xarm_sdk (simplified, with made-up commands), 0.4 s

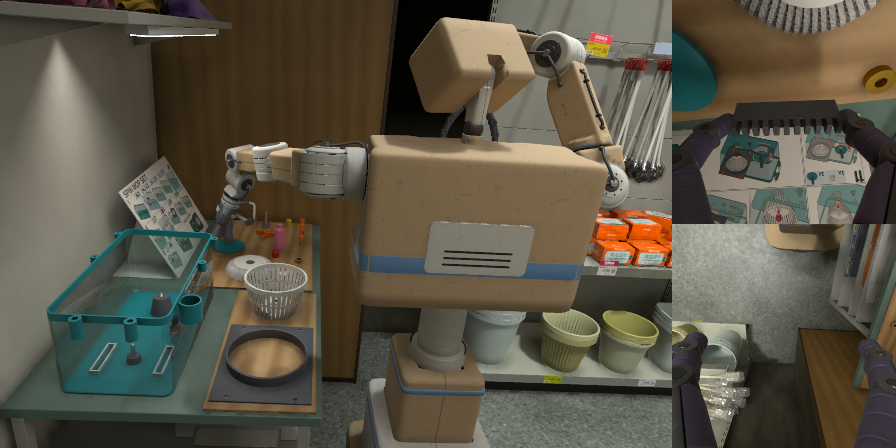R 390 -119 475, 0 0 -100, 0 100 0, 126, tips 0 -74 146, 0 74 147. L 491 592 77, 5 36 -93, -99 11 -1, 85, tips 0 53 146, 0 -48 147. Base. Camera -893 325 711, 93 -7 -37, -5 -100 7
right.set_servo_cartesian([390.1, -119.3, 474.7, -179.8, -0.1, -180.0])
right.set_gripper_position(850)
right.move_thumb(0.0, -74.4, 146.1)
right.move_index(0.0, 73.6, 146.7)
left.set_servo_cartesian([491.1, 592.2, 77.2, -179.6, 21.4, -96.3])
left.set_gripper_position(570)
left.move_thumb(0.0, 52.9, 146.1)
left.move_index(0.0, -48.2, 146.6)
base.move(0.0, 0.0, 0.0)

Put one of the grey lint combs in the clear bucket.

right.set_servo_cartesian([389.8, -118.9, 474.6, -179.9, -0.2, -180.0])
left.set_servo_cartesian([485.2, 593.4, 176.0, -179.9, 21.1, -69.7])
left.set_gripper_position(470)
left.move_thumb(0.0, 39.3, 146.1)
left.move_index(0.0, -29.3, 145.6)
base.move(-0.2, 0.1, 0.0)
